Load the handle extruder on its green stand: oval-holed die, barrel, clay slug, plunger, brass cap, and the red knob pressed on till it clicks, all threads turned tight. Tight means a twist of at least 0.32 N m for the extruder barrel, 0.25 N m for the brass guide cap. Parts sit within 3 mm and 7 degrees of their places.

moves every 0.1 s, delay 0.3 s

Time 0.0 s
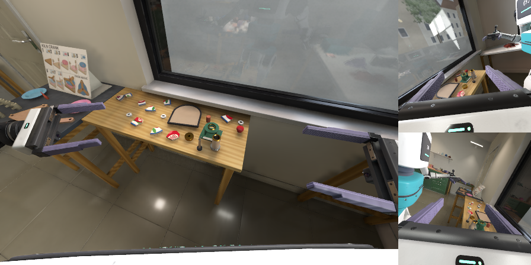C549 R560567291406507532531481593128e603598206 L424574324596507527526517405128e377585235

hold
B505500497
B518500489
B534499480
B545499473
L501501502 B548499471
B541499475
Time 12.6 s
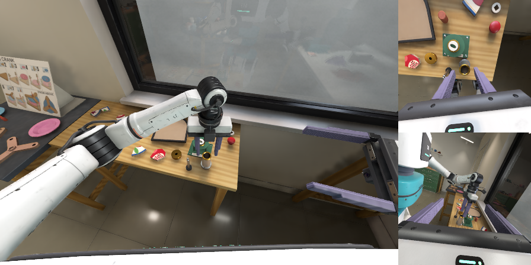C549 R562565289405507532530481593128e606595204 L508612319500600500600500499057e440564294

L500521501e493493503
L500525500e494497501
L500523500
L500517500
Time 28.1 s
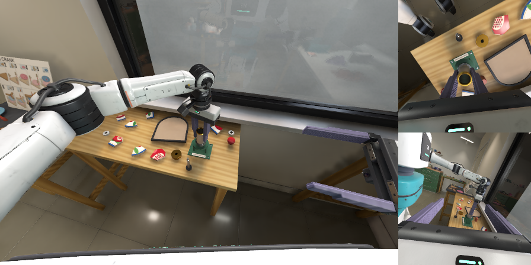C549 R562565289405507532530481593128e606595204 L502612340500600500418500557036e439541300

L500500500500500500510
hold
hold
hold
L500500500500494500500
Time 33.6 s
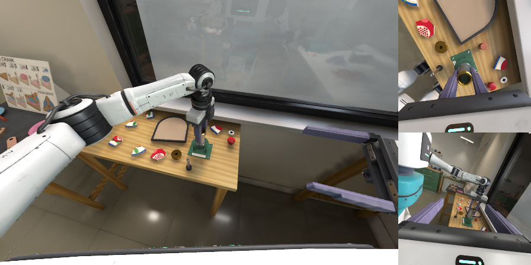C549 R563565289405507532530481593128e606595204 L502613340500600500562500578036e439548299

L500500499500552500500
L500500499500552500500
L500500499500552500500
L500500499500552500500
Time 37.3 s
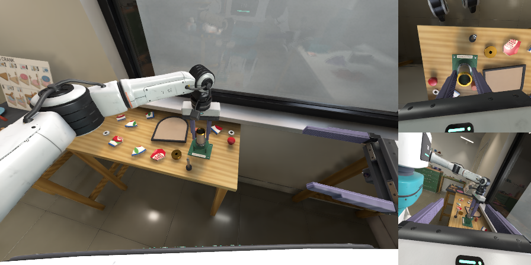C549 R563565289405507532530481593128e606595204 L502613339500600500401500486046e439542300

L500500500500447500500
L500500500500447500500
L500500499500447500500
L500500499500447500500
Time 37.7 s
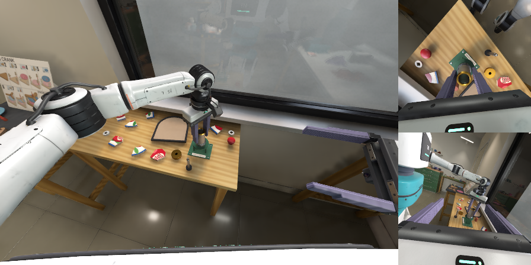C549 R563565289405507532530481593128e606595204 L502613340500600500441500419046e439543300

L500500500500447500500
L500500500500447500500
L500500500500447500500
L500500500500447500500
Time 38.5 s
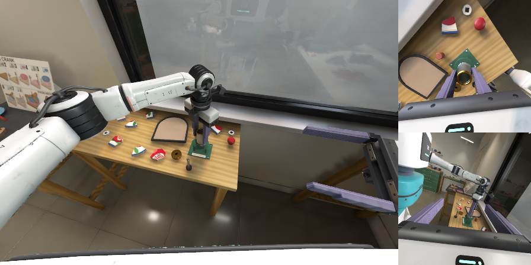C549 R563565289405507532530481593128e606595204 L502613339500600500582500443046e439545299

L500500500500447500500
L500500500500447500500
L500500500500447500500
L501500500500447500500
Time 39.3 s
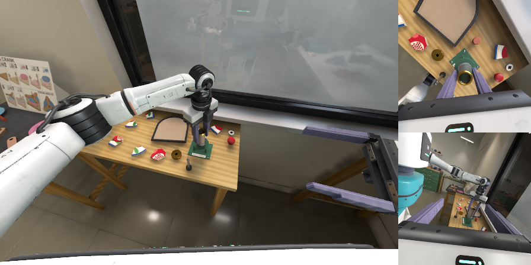C549 R563565289405507532530481593128e606595204 L502613339500600500558500581046e439549299

L500500500500498500500
hold
hold
L500500500500501500460
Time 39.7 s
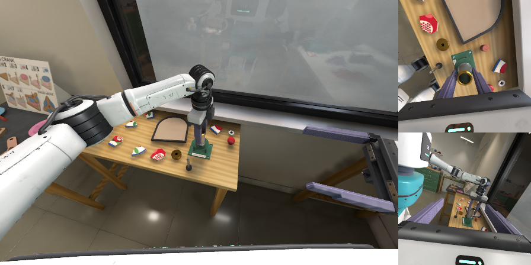C549 R563565289405507532530481593128e606595204 L502613339500600500537500593046e439550299

L500500500500500500460
L500500500500500500460
L499500499499500500464
L499500499499501500500
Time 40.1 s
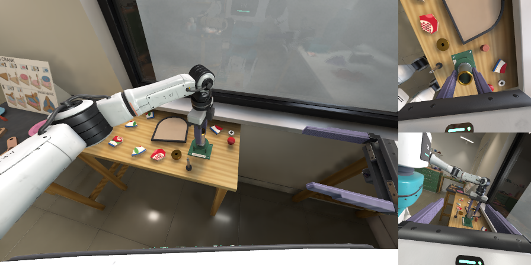C549 R563565289405507532530481593128e606595204 L502613340500600500537500593036e439550299

L499500499500512500500
L499500499500527500500
L499500499500540500500
L499500499500548500500
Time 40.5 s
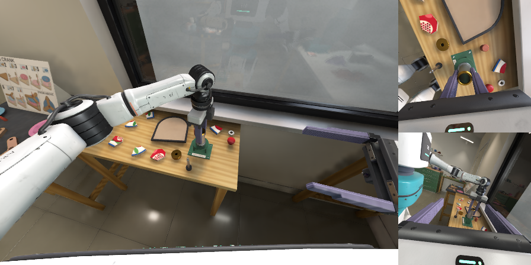C549 R562565289405507532530481593128e605595204 L502613340500600500543500590036e439549299

L499500499500552500500
L499500499500553500500
L499501499500553500500
L499501499501555500500
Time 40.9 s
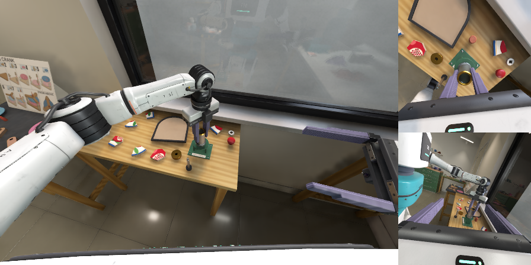C549 R563565289405507532530481593128e606595204 L502613339500600500590500544036e439548299

L500501498501556500500
L500501499500555500500
L500501500500555500500
L500501500500555500500
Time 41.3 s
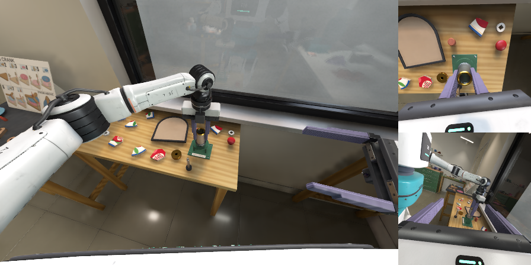C549 R562565289405507532530481593128e605595204 L502613339500600500595500470037e439546299

L500500500500555500500
L500500500500554500500
L501500500500547500500
L501500499500536500500
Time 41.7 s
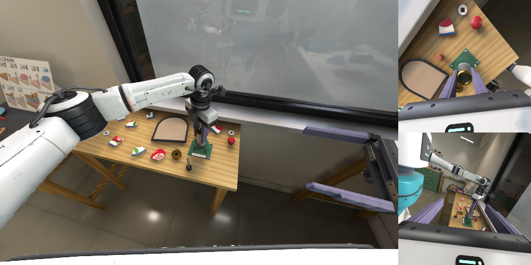C549 R562565289405507532530481593128e606595204 L502613339500600500547500412037e438545300

L501500499500522500500
hold
hold
L501500499500508500500
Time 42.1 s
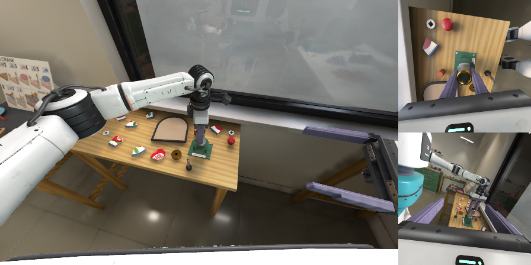C549 R562565289405507532530481593128e606595204 L502613340500600500498500400037e438544300

L501500499500513500500
L501500499500515500500
L501500498500514500500
L501500498500510500500
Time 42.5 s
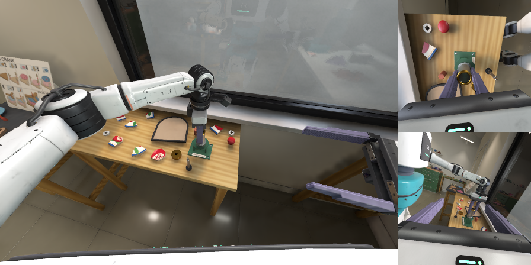C549 R563565289405507532530481593128e606595204 L502613340500600500488500401037e438544300

hold
hold
L500500500500500500500
hold
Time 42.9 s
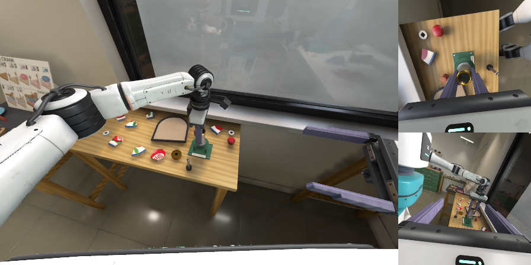C549 R563565289405507532530481593128e606595204 L502613340500600500478500403036e438543300

hold
hold
L500500500500500500512
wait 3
L500499500
L500493499500502500500
L501484499500503500500
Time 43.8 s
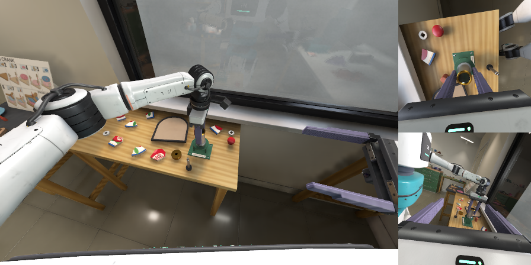C549 R563565289405507532530481593128e606595204 L502613340500600500478500403048e438544300

L500470501500501500500
L498459505501498499500
L495462514503489495500
L492472525505480490500
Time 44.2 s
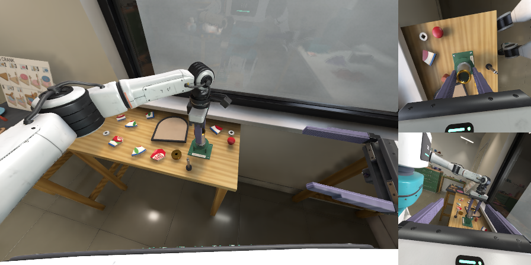C549 R563565289405507532530481593128e606595204 L502608339500600500475500403048e438540300

L491495530505475486500
L491518529505473485500
L493533526504473484500
L495536524503474483500
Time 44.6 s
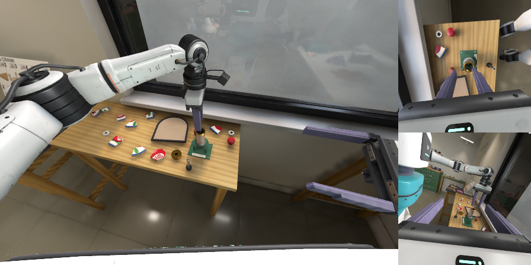C549 R562565289405507532530481593128e605595204 L499594347510599507496507400048e430536300

L497538522501476483500
L498538519500478483500
L499532515500484488500
L501523510501491493500
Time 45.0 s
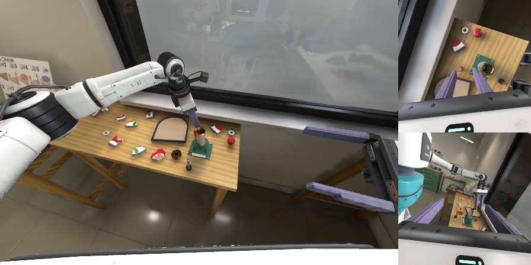C549 R563565289405507532530481593128e606595204 L497608358529594519537507407048e420549296

L502513505
L500505501500499499500
L500501500
L500500500
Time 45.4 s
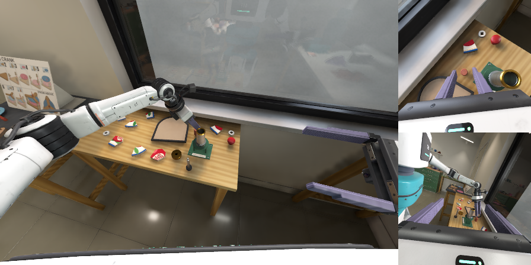C549 R563565289405507532530481593128e606595204 L497620364539589526556500417048e418557293

L500500500500500500497
L501503501
L502508502
L503511503
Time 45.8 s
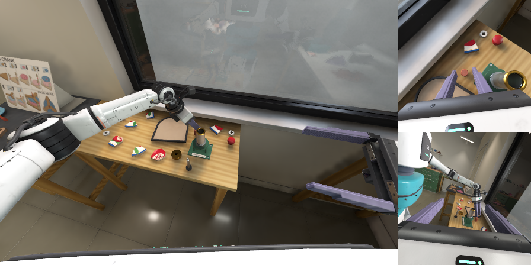C549 R563565289405507532530481593128e606595204 L497621364539589526556499417048e418557293

L503510503501500500500
L503509502
L502508502
L501505501
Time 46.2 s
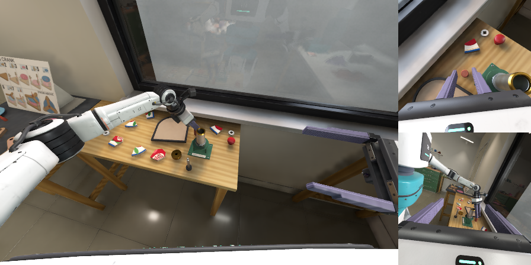C549 R563565289405507532530481593128e606595204 L498625365539588526556500417045e420559293

hold
L500500500
hold
L500500500500500500497
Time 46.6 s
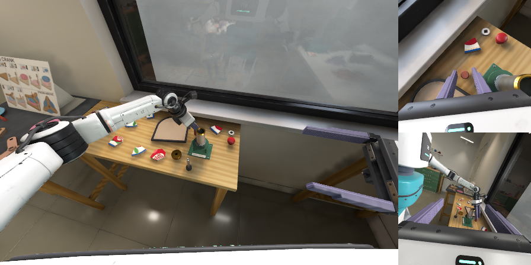C549 R562565289405507532530481593128e606595204 L498627366539588526556500417045e421560293

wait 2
L500500500500500500497
hold
L500500500500500500497
hold
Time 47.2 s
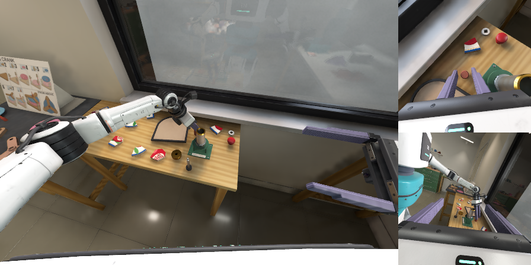C549 R563565289405507532530481593128e606595204 L498627366539588526556500417039e421560293

L500500500500500500497
hold
L500500501500500500497
hold
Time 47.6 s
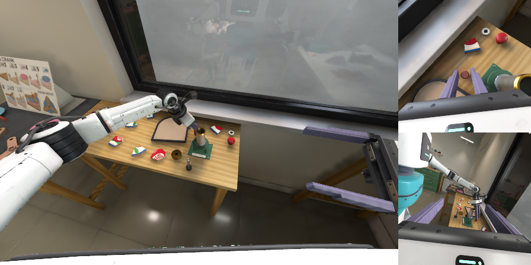C549 R563565289405507532530481593128e606595204 L498627366539588526556500417033e421560293

L500500500500500500497
hold
L500500500500500500497
hold
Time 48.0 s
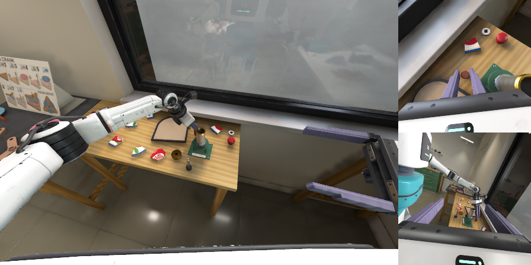C549 R563565289405507532530481593128e606595204 L498627366539588526556500417027e421560293

L500500500500500500497
hold
L500500500500500500497
hold
L500494499
L500487498500499501500
L501476495500496501500
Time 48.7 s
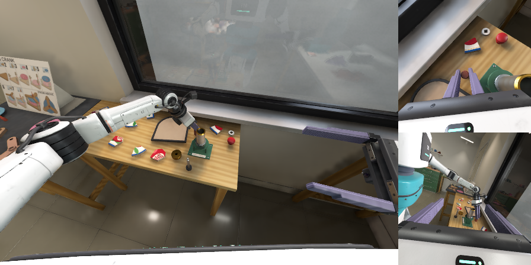C549 R563565289405507532530481593128e606595204 L498627366539588526556500417025e421560293

L502468490499492500500
L503460487499489500500
L503457483499488501500
L504457480500486501500
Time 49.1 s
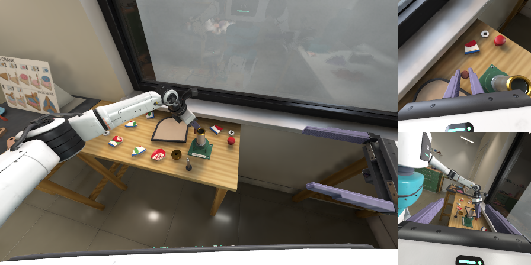C549 R563565289405507532530481593128e606595204 L499620364537589528560500420025e419556294

L504458478500485500500
L504459477500486499500
L505461475500486499500
L506470473500487500500
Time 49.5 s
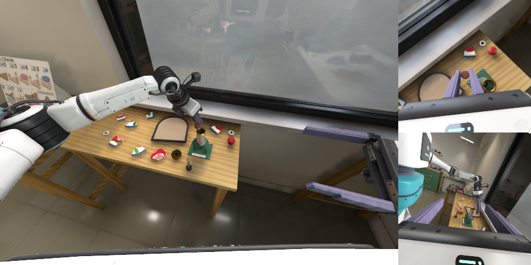C549 R563565289405507532530481593128e606595204 L500601356530589534574501433025e415547295

L506483472500490500500
L504499480500493500500
L502510492
L501511498499499500500
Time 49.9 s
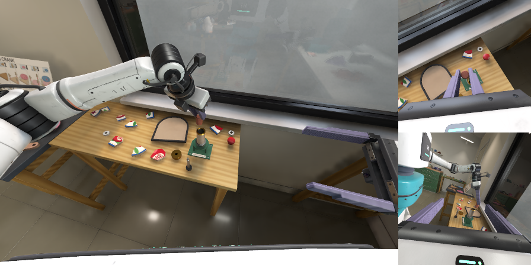C549 R563565289405507532530481593128e606595204 L502586345523588541586501449025e416541296

hold
hold
L500509499
L500517500
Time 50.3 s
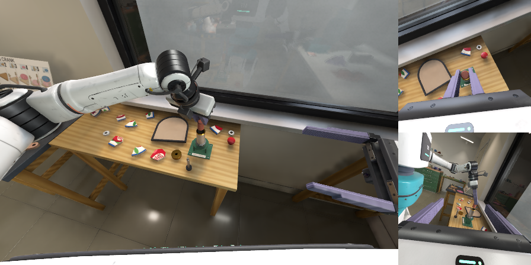C549 R563565289405507532530481593128e606595204 L503589341521588542589501453025e417542296

L500520500
L500518500
L500515500
L500511500
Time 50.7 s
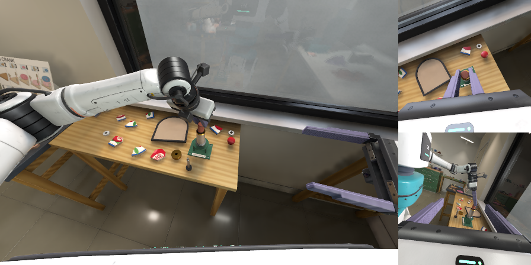C549 R562565289405507532530481593128e606595204 L503594341521588541588500453025e417545296

hold
hold
hold
hold
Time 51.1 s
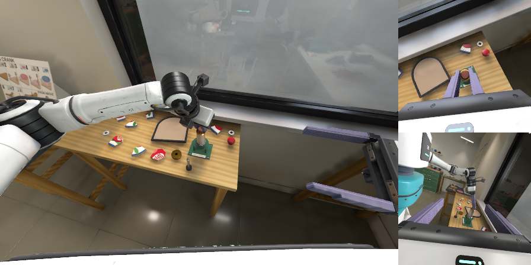C549 R563565289405507532530481593128e606595204 L503600341521588541588500453025e416548295

L500500500500500500513
hold
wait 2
L499499499
L497495496
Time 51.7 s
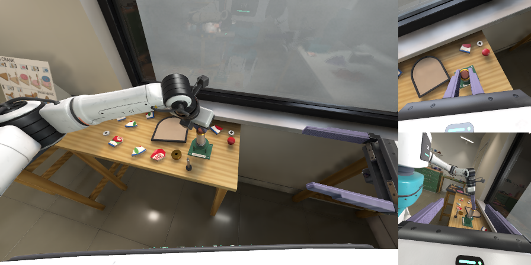C549 R563565289405507532530481593128e606595204 L503600341522588542588500453035e416548295

L494490490
L488492477499500500500
L482497465498500501500
L478506458497500501500
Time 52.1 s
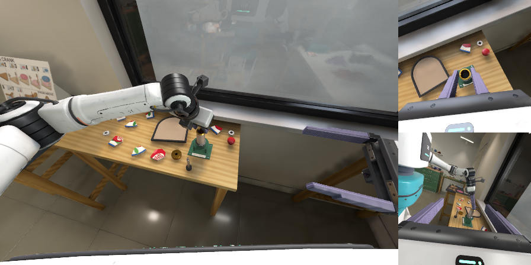C549 R563565289405507532530481593128e606595204 L502598340522588542588500453038e415547295

L477514456497500501500
L479521459497500502500
L482524466
L489523478498500501500
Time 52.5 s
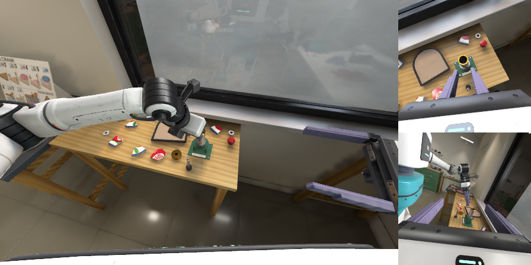C549 R563565289405507532530481593128e606595204 L494598325521590539588500453038e405548290

L495519489
L498511496
hold
hold
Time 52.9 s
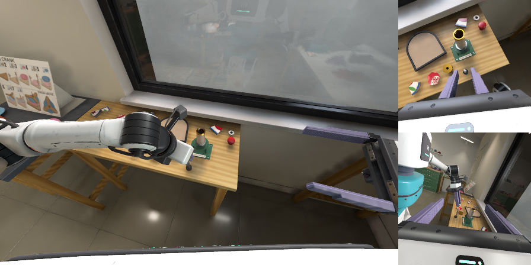C549 R562565289405507532530481593128e606595204 L488608312520591537588500453038e400554286

hold
L501506502
L502513504
L503520506e502505500
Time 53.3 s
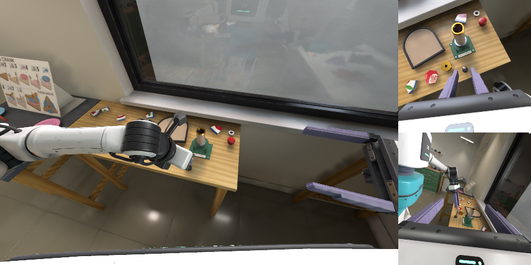C549 R563565289405507532530481593128e606595204 L488609312519591537588500453038e400554286

L503523508e503507499
L502520507
L502516504
L502511503
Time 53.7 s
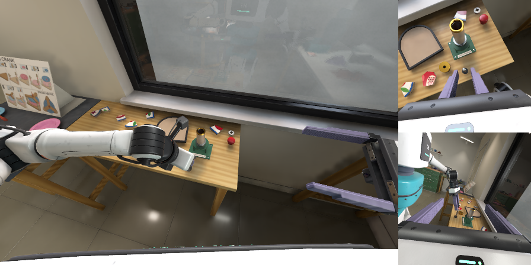C549 R563565289405507532530481593128e606595204 L489617314519591537588500453038e401557285

L501508503
L501505502
hold
hold
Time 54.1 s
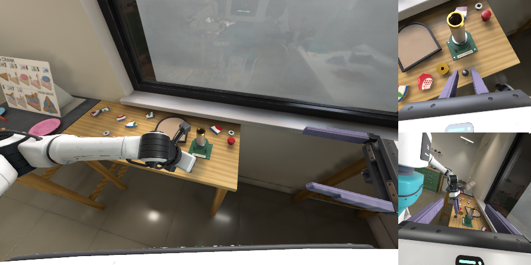C549 R563565289405507532530481593128e605595204 L489623316519591537588500453038e402560285

hold
L500500500500500500462
hold
hold
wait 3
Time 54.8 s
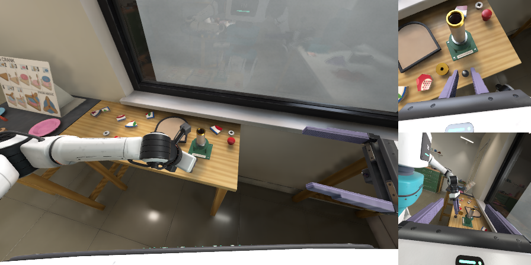C549 R563565289405507532530481593128e605595204 L490623316519591537588500453032e402560285

hold
hold
L500495500
L500487501
L502475505
